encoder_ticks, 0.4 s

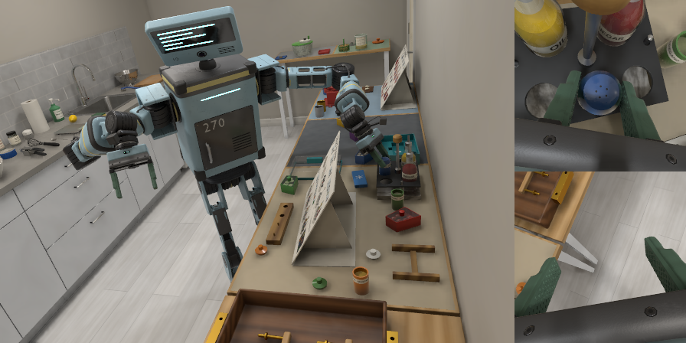R joints 83 70 -50 109 -117 86 43, 518 -437 1198, 63 -13 -77, -19 -98 1, 90. L joints 88 65 -95 100 -133 62 75, 545 435 970, 53 24 -81, 42 -91 0, 41. Torso joints 508. Base. Camera 1569 -469 1682, -83 32 -45, 43 88 -17
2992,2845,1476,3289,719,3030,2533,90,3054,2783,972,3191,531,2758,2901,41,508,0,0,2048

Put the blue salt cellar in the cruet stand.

2992,2845,1475,3289,719,3029,2533,90,3041,2778,969,3183,519,2747,2910,35,508,0,0,2048
